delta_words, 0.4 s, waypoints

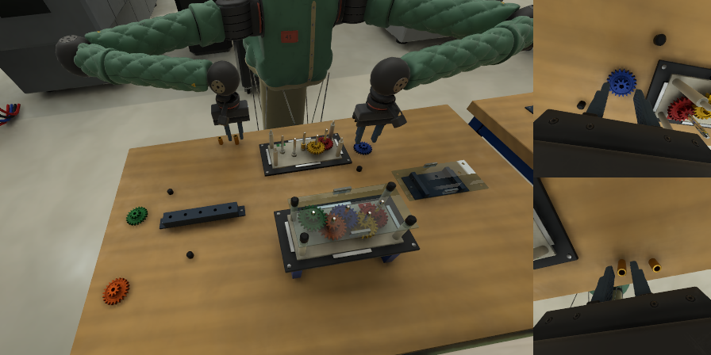R -134 551 610, 0 100 0, -99 0 -15, 28. L 288 539 561, 0 100 0, -100 0 -9, 41. Camera 587, -4 79 61, 100 5 0

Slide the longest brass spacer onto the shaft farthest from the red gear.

R right 1 down 4 tipaway 0 close 28 L right 0
